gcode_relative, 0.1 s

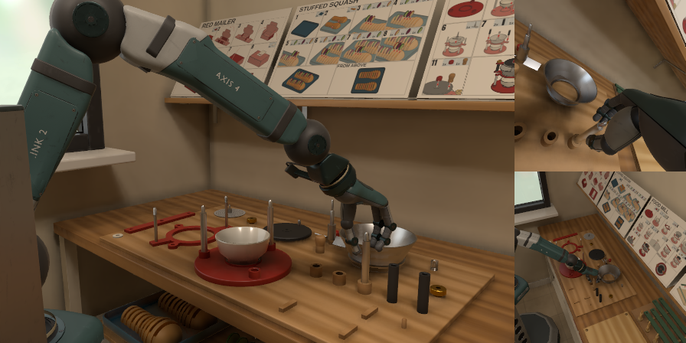R 296 -530 102, 3 -8 -100, 39 -92 9, 26, tips 15 26 124, 24 67 125, 6 67 125. Base. Camera -472 -366 382, 98 4 -18, 4 -100 0

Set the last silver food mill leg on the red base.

G91 G1 X0.0 Y0.0 Z0.0 A0.0 B0.0 C0.0 S20.2
M100 (thumb) -0.1 5.1 0.0
M100 (index) -0.4 -4.5 0.0
M100 (middle) 0.0 -5.0 0.0
